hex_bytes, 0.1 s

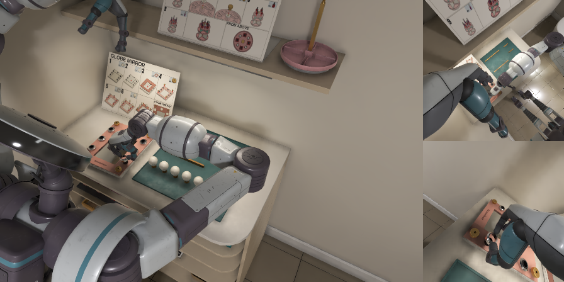R -352 962 862, 1 100 1, -92 0 38, 14, tips 24 33 133, 26 80 136, 9 55 78. L -326 429 881, -28 74 -61, -54 -65 -53, 119, tips 21 14 152, 30 -130 154, 6 -130 154. Base. Camera 1017, 2 70 71, 100 -3 0

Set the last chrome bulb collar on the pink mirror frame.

7F480381A800800800FFF800800800800800800800800800800800800800800800000800800800800800800800800800800800800
